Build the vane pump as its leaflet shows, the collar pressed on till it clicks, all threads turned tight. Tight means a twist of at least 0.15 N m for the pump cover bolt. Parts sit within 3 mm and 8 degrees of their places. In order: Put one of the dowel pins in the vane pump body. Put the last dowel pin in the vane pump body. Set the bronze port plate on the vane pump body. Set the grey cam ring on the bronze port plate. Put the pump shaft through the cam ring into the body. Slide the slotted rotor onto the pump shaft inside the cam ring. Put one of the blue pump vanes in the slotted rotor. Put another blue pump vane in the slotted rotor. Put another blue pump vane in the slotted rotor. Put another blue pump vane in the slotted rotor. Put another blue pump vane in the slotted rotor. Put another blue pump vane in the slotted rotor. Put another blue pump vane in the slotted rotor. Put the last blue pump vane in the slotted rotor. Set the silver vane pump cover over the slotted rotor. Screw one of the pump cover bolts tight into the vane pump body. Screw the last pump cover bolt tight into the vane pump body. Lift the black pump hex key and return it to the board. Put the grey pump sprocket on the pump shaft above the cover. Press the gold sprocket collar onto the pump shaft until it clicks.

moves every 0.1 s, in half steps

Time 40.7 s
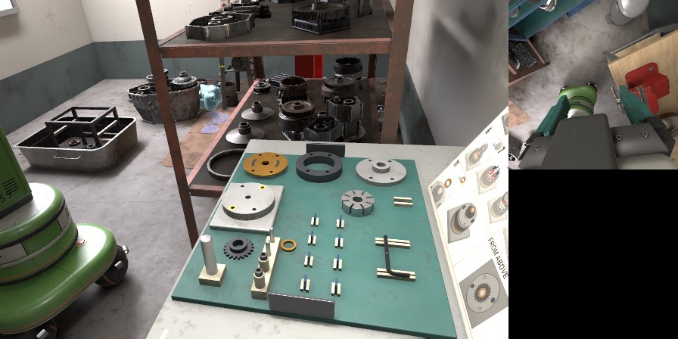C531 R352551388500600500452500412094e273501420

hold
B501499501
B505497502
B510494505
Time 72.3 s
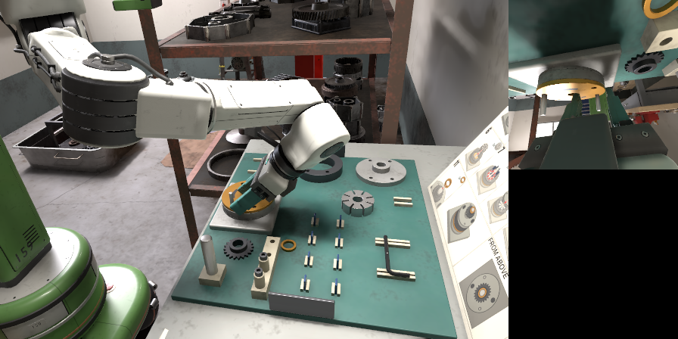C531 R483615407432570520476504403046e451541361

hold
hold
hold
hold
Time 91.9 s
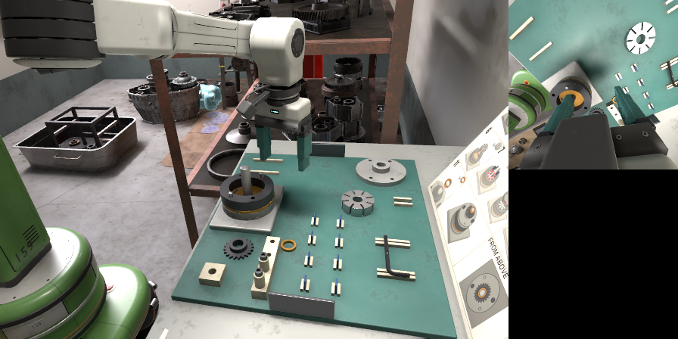C531 R510599413499600500585500448078e444517359

R614548490500440500500e575552536
R612550489499440498500e574548543
R610552490499442498500e569552546
R604552491501444497500e563550548
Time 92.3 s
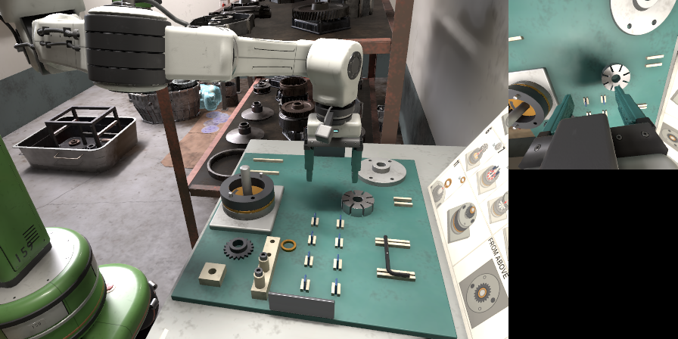C531 R533609412499600500599501488078e460527368

R584550493501450497500
R557546493499462498500
R534534496499476498500
R515522499
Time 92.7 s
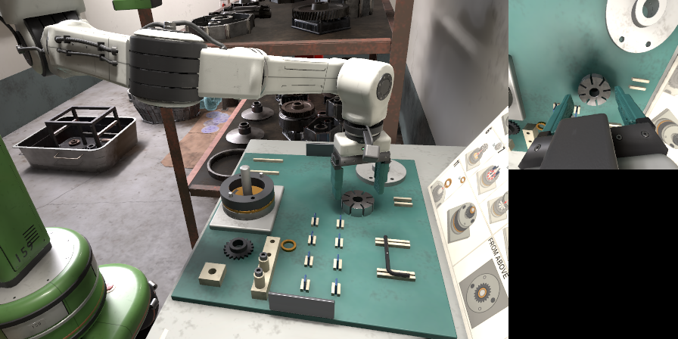C531 R544618411500600500599500512078e469536376

R502510499
hold
R500500500
hold
hold
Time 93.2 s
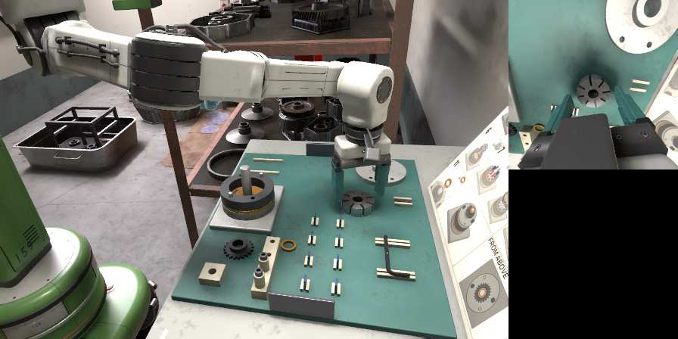C531 R544619411500600500599500512078e469537376

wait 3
R499504498
R499510498
R498514501
R498514501
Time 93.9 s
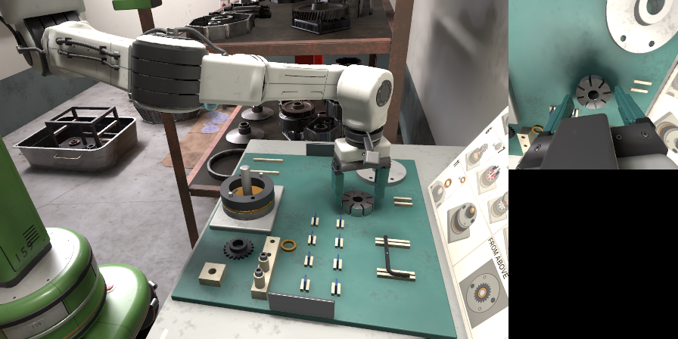C531 R544620410500600500599500512078e469538376

hold
R500504500
hold
hold
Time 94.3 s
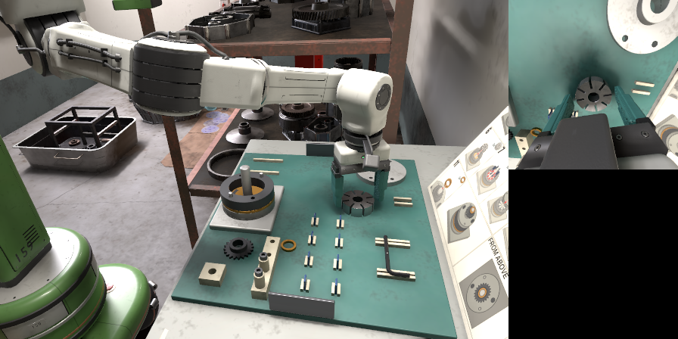C531 R544622411500600500599500512078e469539376

hold
R500498500500500500460
R500498500500500500460
R500498500500500500460
hold
R498500501500500500460
